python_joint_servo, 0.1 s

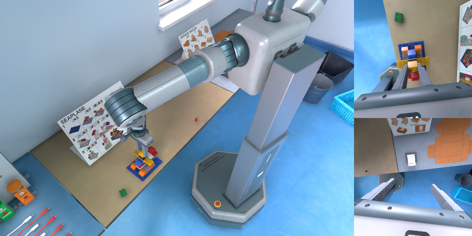R joints -4 124 8 123 121 -75 33, 414 -438 550, 0 0 -100, 0 -100 0, 128. L joints 53 99 -112 121 -125 39 -38, 207 567 122, 0 0 -100, 97 25 0, 30. Torso joints 886. Base. Camera -468 846 1168, 54 -40 -74, -59 -80 0
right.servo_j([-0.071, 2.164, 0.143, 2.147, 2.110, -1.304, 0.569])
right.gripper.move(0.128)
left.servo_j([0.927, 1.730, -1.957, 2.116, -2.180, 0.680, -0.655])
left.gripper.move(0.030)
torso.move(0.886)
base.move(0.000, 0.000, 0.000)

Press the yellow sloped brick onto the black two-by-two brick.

right.servo_j([-0.072, 2.165, 0.145, 2.147, 2.110, -1.303, 0.569])
left.servo_j([0.926, 1.726, -1.955, 2.106, -2.170, 0.679, -0.665])
left.gripper.move(0.000)
